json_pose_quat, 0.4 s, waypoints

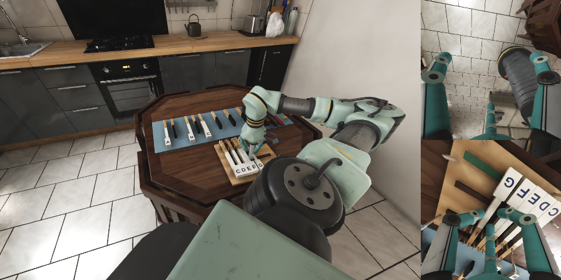R 190 -549 798, -5 -7 -100, 62 78 -8, 27, tips 0 -22 147, 19 11 147, -19 10 146. L 523 136 1081, 0 0 -100, 0 -100 0, 142, tips 0 82 147, 71 -41 147, -71 -41 147. Base. Head -56 43. Camera 70 -71 1296, 41 -61 -68, -83 -56 0
{"right": {"position": [0.190, -0.549, 0.798], "rotation": [0.013, -0.326, -0.944, 0.040], "gripper": 0.027, "thumb": [0.000, -0.022, 0.147], "index": [0.019, 0.011, 0.147], "middle": [-0.019, 0.010, 0.146]}, "left": {"position": [0.523, 0.136, 1.081], "rotation": [0.000, -1.000, 0.000, 0.001], "gripper": 0.142, "thumb": [0.000, 0.082, 0.147], "index": [0.071, -0.041, 0.147], "middle": [-0.071, -0.041, 0.147]}, "base": [0.000, 0.000, 0.000], "head": [-0.978, 0.749]}

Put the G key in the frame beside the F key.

{"right": {"position": [0.191, -0.549, 0.800], "rotation": [0.014, -0.326, -0.944, 0.040], "gripper": 0.029, "middle": [-0.020, 0.013, 0.147]}, "left": {"position": [0.524, 0.136, 1.081]}}
